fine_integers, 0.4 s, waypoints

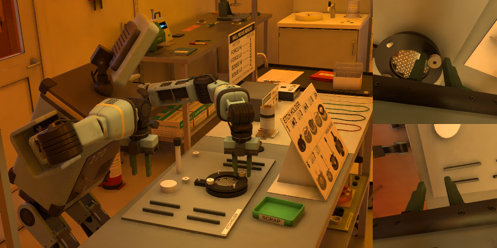R 355 -160 116, 1 0 -100, 100 10 1, 38. L 612 59 57, 1 0 -100, 99 17 1, 33. Base. Camera 1175 -1488 832, -42 84 -34, 90 43 -5
35529,-15951,11593,21046,23220,41,3791,61227,5864,5662,20181,23977,7,3317,0,0,0

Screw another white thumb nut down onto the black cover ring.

35531,-15950,11634,21049,23220,55,3791,61212,5886,5710,18002,25653,-93,1918,-23,-16,-1
